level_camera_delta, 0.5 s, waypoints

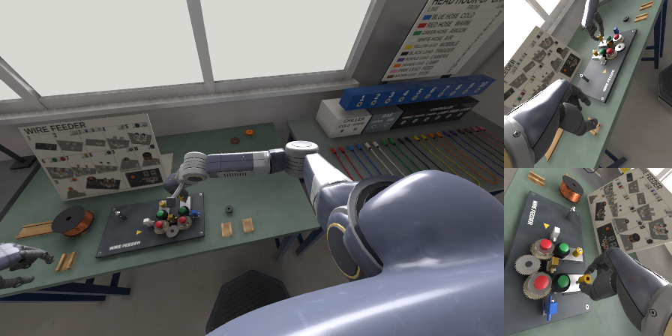R -267 570 311, 0 100 0, -95 0 31, 5, tips 17 33 124, 16 61 125, 7 45 63, -10 43 56, -22 42 51. L -553 505 64, 1 100 1, -43 2 -90, 17, tips 15 -24 125, 16 -69 126, 7 -43 74, -10 -41 66, -22 -39 59. Base. Head -26 52. Camera 636, 0 78 62, 100 0 0

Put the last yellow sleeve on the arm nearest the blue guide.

R500512500500500500495t500512496i502489497m500500500r500500500l500500500 L500500500500500500499t500500500i500500500m500500500r500500500l500500500 B500500500 E500500
